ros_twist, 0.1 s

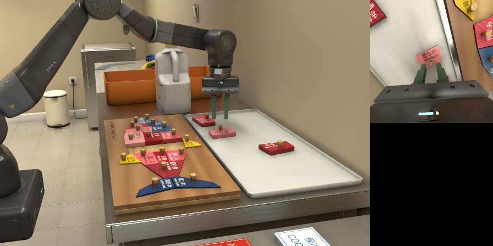R 717 120 69, 0 -1 -100, -97 26 0, 27. Base. Camera 372 -1033 417, 19 94 -30, 98 -20 -2

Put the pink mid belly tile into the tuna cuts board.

twist: {linear: {x: 0.001, y: 0.002, z: -0.005}, angular: {x: 0.00, y: 0.00, z: 0.00}}
gripper: {position: 0.027}
cmd_vel: {linear: {x: 0.000, y: 0.000}, angular: {z: 0.00}}
